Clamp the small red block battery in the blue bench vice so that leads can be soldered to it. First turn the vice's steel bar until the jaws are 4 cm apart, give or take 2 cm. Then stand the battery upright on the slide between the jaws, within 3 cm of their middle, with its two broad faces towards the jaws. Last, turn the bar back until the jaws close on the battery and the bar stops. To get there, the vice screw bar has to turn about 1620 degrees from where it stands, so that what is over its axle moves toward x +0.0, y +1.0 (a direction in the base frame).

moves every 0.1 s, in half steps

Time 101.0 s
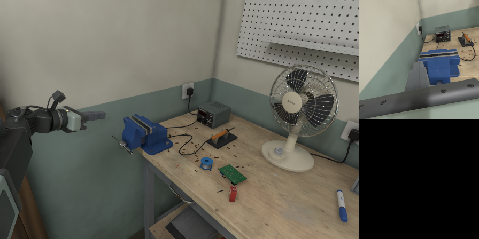C529 R436595428555527579582500443000e407576351

R500550500e502544501
R500548500e500544500
R500548500e500544500
R500546500e500544500
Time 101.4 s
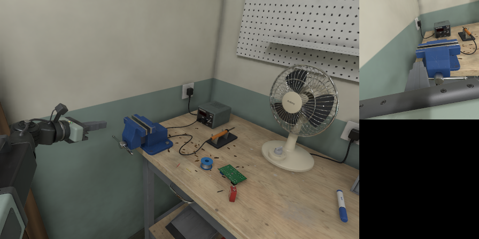C529 R436605428555527579582500443000e407586351

R500542500e501544498
R500536500e501544498
R500528500e501534498
R500520500e501522498
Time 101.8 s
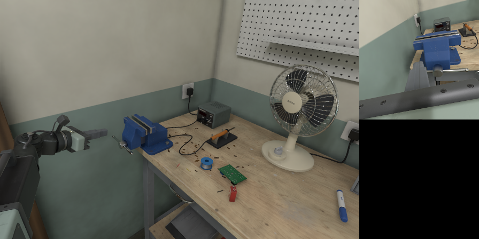C529 R436612428555526579582500443000e407595351

R500512500e500514500
R500508500e501508498
hold
hold
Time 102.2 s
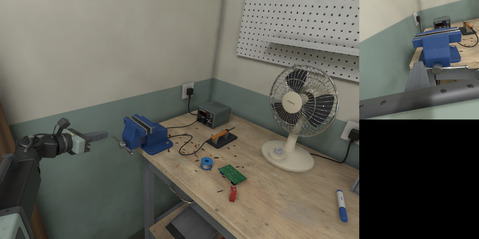C529 R436614428555526579582500443000e407597351

R505500504
R521506528497496501500
R538512556495494502500
R536522566491492505500
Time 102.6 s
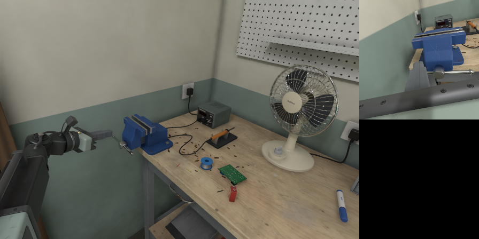C529 R440616434553528580583500445000e412597356

R524532559488490508500
R505542541483488511500
R490554524478488513500
R493578508467490517500
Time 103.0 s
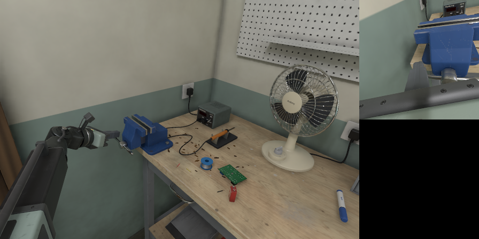C529 R443624444544541580587500451000e418597366

R503598493456492524500
R526602467454502525500
R549586440458514524500
R568546419477532515500
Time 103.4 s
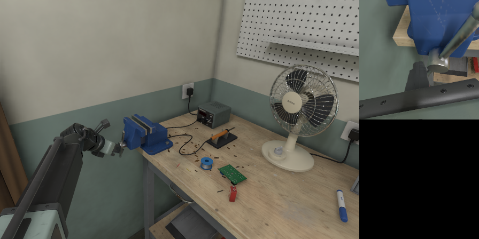C529 R447644437535570562587500451000e428597371

R578500410500544500500
R580448416523544481500
R562408436537534467500
R530384469542516459500
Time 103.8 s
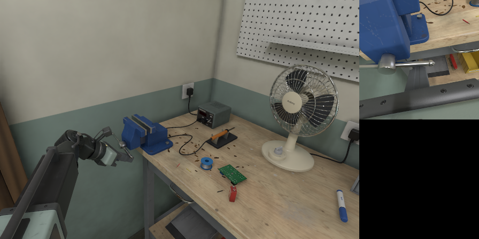C529 R462636421559558556569500427000e427597358

R497374501543500457500
R465384536538486463500
R439414562527476474500
R424460580513470488500
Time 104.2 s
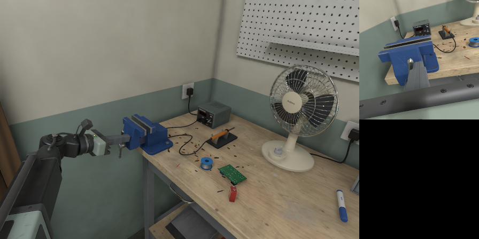C529 R456614427565525572574500433000e418597354

R418506582497468501500
R424554578480468513500
R439592558465470523500
R471618525454480529500
